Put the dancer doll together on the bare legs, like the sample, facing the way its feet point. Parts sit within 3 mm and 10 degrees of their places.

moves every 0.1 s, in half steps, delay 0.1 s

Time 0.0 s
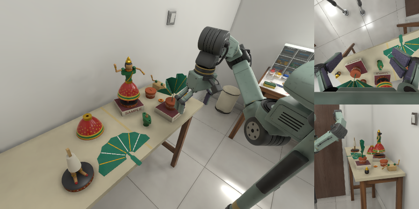C537 R543587362500600500411500455120e602554425

hold
R500494500
R500482500e500482500
R500472500e500470500
R500472500e500468500
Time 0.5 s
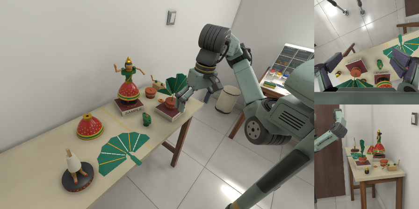C537 R543583362500600500411500455120e602550425

R500486500
hold
hold
hold
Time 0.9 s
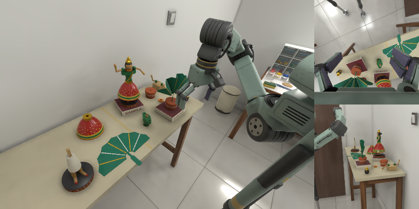C537 R543581362500600500411500455120e602548425

hold
B507502500
B520507500
B535513500
B545516500
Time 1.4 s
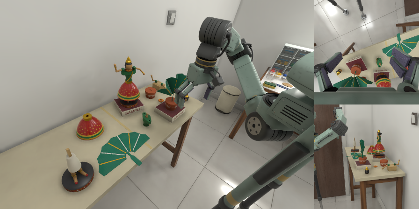C537 R540581366500600500411500455120e596548431

B547516499
B540514499
B527510500
hold
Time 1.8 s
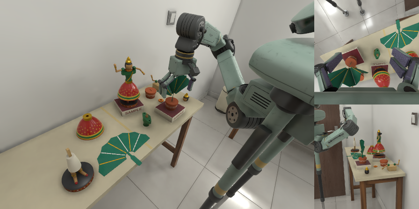C537 R525582380500600500411500455120e583548443

hold
hold
hold
hold
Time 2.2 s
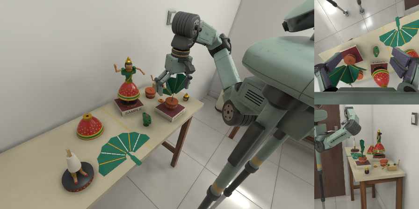C537 R525581380500600500411500455120e583548443

hold
R497500500500500500460
R479502498500500500460
R453506497500498500460
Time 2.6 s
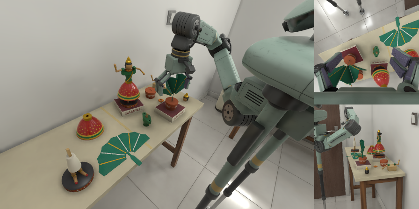C537 R524581380500600500411500455119e582548443

R422510496500498500460
R396512493500498500460
R377514491500498500460
R372516491500496503466
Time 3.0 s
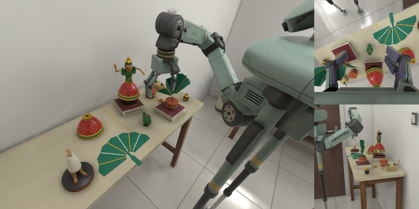C537 R506583379501600500411501454089e566547438

R366516491
R366516491
R367516492501498501500
R364516492501496501500
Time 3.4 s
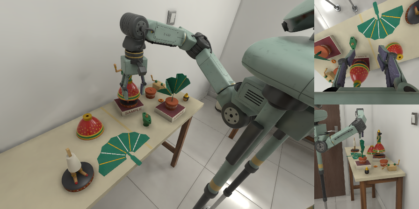C537 R478587377501600500412501452060e545549427

R364516492501496504500
R366516491501496504500
R376516492
R389514491500498503500
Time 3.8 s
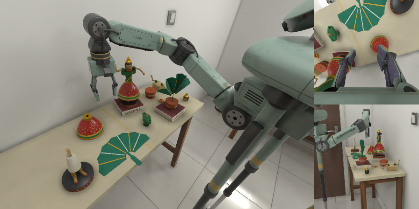C537 R450590376501600500413501450060e526554410

R415510494
R446506495501498504500
R475502499
hold
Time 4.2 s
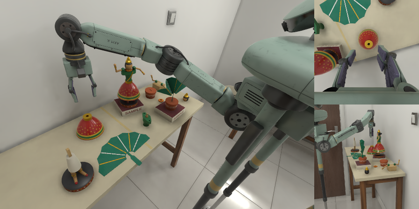C537 R434592375501600500414501449060e517557396

hold
hold
hold
Re504486496
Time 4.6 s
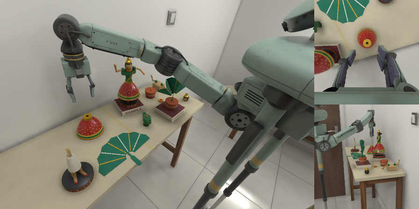C537 R434592375500600500414500449060e517557397

Re509472492
Re509466489
R499500499e509468486
Re510468485
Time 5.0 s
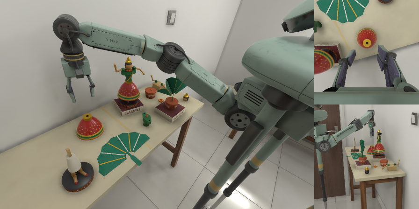C537 R434592375500600501414500449060e519550395

Re509470483
Re509472483
R500498500e508478485
hold
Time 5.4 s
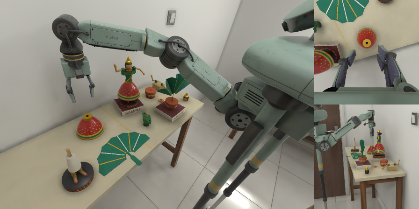C537 R433592375500600500414500449060e521545391

hold
hold
R500514500
R500532500e498518521
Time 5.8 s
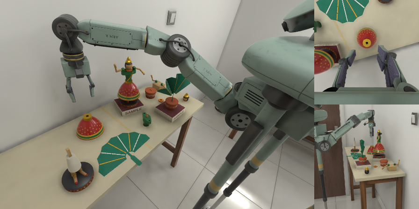C537 R433592375500600500414500449060e521545391

R500554500e494532535
R500570503e493542542
R500574500e493548539
R500570500e492550535
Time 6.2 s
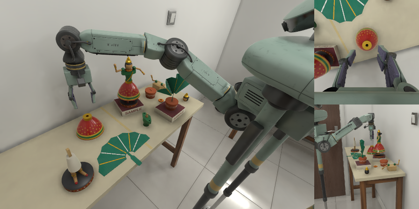C537 R434604375500600501414500449060e520553399

R500552500e493534522
R500534500
R500514500
hold
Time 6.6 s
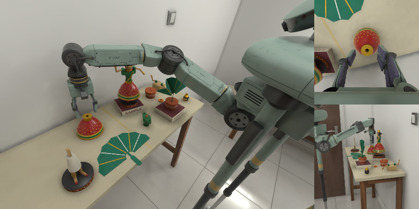C537 R433614375500600500414500449060e519558402

hold
hold
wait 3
Re502492496
Re503478489
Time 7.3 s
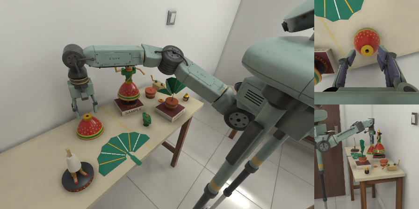C537 R433615375500600500414500449060e520557402

R500500500e506466480
Re507464478
Re505466476
Re504468475
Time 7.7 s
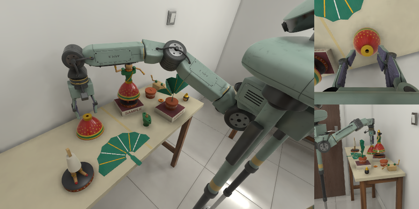C537 R433615375500600500414500449060e521550398

Re505470473
hold
hold
hold
